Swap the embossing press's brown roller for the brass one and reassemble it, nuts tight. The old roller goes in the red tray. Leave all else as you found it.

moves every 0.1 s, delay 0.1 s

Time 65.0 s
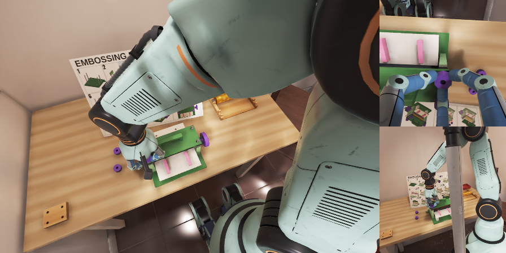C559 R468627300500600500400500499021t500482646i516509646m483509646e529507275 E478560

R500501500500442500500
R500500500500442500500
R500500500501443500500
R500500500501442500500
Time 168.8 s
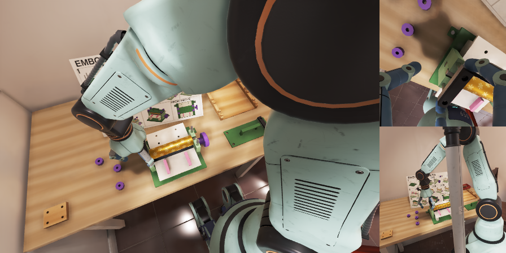C559 R461630304504600502593496536079t500454647i544521647m456521647e521511278 E478560

R500509500
R500510500
R500510500
R500507500
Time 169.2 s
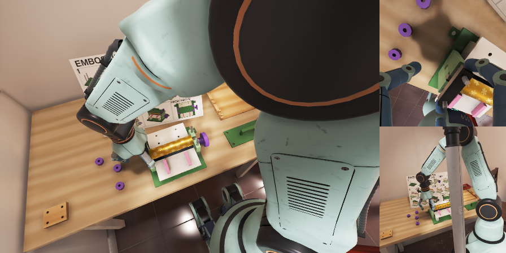C559 R461634304504600502593496536079t500454647i544521647m456521647e519512280 E478560

R500505500
R500504500
hold
hold
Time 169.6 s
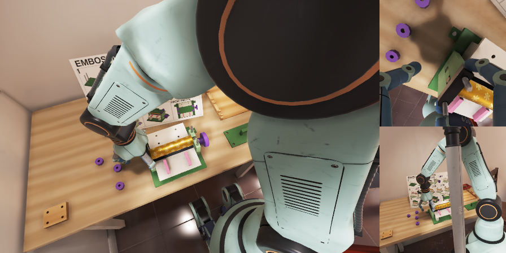C559 R461636304504600502593496536079t500454647i544521647m456521647e517513280 E478560

hold
Rt500499500i491499499m509499499
R499500499t500495500i498503500m503502500
Rt500494500i502505500m498505500
R498500499t500494500i502505500m497506500
Rt500494500i504506500m496507500
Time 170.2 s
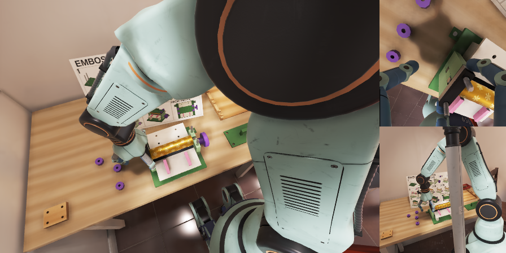C559 R460636304504600502593496536086t500449647i545524647m455524647e517513280 E478560

R499500500t500494500i505506500m495505500
R499500500t500492500i507505500m493504500
Rm495502500
Ri503501500
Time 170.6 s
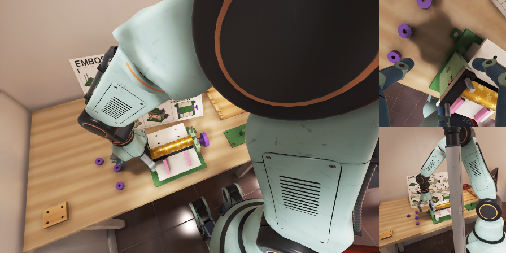C559 R460636304504600502593496536103t500441647i551530647m449530647e517513280 E478560

Ri501500500
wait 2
R500499500
R500497500
R500494500
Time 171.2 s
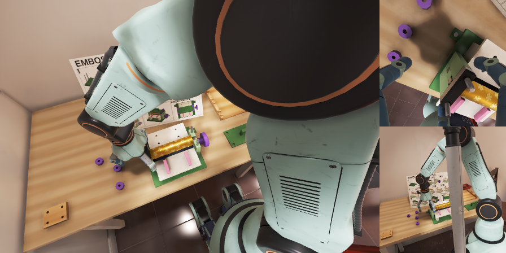C559 R460636304504600502593496536106t500439647i553531647m447530647e517513280 E478560

R500490500
R500486500
R500484500
R500490499
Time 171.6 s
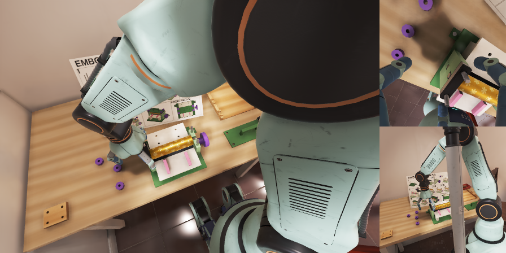C559 R460631304504600502593496536106t500439647i553531647m447531647e519512279 E478560

hold
hold
hold
R509484504
R521470508500497500500
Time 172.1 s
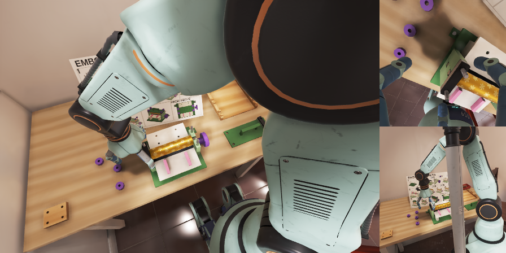C559 R460629304504600502593496536106t500439647i553531647m447531647e520511278 E478560

R538478513499482500500
R551493518499467500500
R556500520499460500500
R557500520499459499500
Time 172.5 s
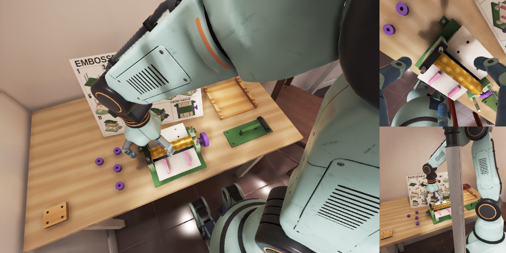C559 R475621309502600502580497559106t500439647i553531647m447530647e535506274 E478560

R557500521499459499500
R558500521499458499500
R558501521500459499500
R558501521500458499500
